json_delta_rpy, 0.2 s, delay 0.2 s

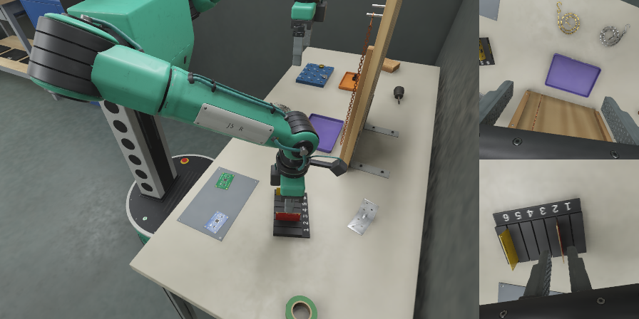R 630 -364 84, 0 0 -100, 24 -97 0, 20. L 576 -47 313, 0 0 -100, 0 100 0, 110. Camera 692 -783 645, -28 65 -70, 94 34 -6

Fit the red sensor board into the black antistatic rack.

{"right": {"position": {"x": -0.1, "y": -0.5, "z": -12.0}, "rotation": {"roll": -0.2, "pitch": 0.0, "yaw": 0.0}}}
